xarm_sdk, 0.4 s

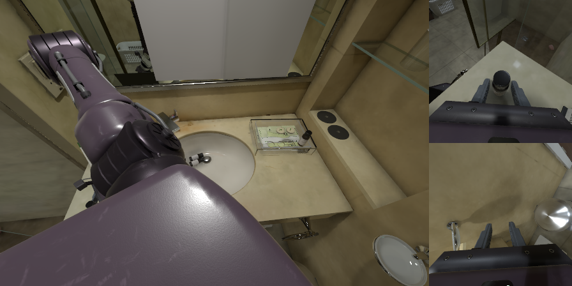R 296 -256 887, 77 -28 -57, -61 -4 -79, 36. L -191 471 850, -69 -11 -72, -15 99 0, 45. Base. Head 57 52. Camera 91 65 1496, 34 51 -79, 84 -55 0
right.set_servo_cartesian([296.3, -255.6, 887.2, -125.9, -11.6, -102.0])
right.set_gripper_position(276)
left.set_servo_cartesian([-190.6, 471.4, 849.7, -179.6, -43.9, -171.6])
left.set_gripper_position(351)
base.move(0.0, 0.0, 0.0)
head.move(56.9, 52.1)

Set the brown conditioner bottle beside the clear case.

right.set_servo_cartesian([296.5, -255.4, 887.3, -126.0, -11.5, -102.0])
left.set_servo_cartesian([-191.0, 471.6, 849.1, -179.6, -43.9, -171.7])
left.set_gripper_position(183)
base.move(-0.1, 0.0, 0.0)
